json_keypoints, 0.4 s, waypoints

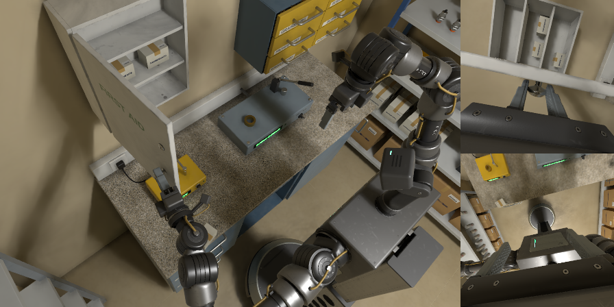R 317 22 767, 0 0 -100, 0 -100 0, 110. L 534 475 604, 98 -18 0, 0 0 -100, 33. Camera 144 634 1445, 33 -38 -87, -65 -76 9
{"right": {"points": [317.7, 22.1, 887.0, 317.4, 87.1, 767.0, 317.5, -42.9, 767.0]}, "left": {"points": [415.6, 496.9, 603.8, 533.7, 475.4, 577.2, 533.6, 475.4, 630.7]}}

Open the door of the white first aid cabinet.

{"right": {"points": [316.0, 21.1, 887.3, 315.9, 86.1, 767.3, 315.9, -43.9, 767.3]}, "left": {"points": [413.7, 496.9, 604.6, 532.0, 476.8, 560.0, 531.9, 476.8, 649.5]}}
